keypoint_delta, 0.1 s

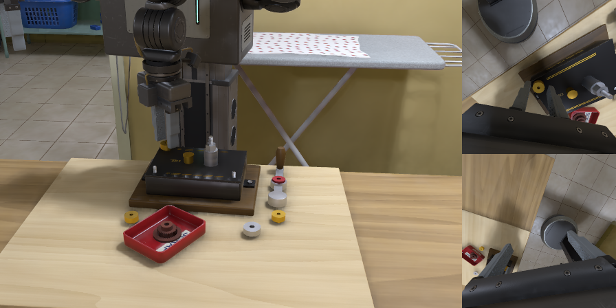R -417 253 1002, 0 100 -1, -48 1 88, 110. L -120 420 905, 0 100 0, 65 0 -76, 33. Base. Camera 1390, 0 45 89, 100 -1 0

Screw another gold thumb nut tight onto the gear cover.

R500500500 L499470499 B500500500
